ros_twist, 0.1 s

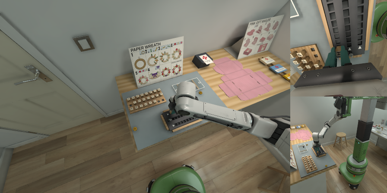R 651 -70 88, 0 0 -100, -100 0 0, 17. Base. Head -20 61. Camera 504 172 670, 46 -17 -87, -34 -94 0

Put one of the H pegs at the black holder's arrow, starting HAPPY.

twist: {linear: {x: 0.002, y: 0.004, z: -0.021}, angular: {x: 0.00, y: 0.00, z: 0.00}}
gripper: {position: 0.010}
cmd_vel: {linear: {x: 0.000, y: 0.000}, angular: {z: 0.00}}
head: {pan: 0.00, tilt: 0.00}
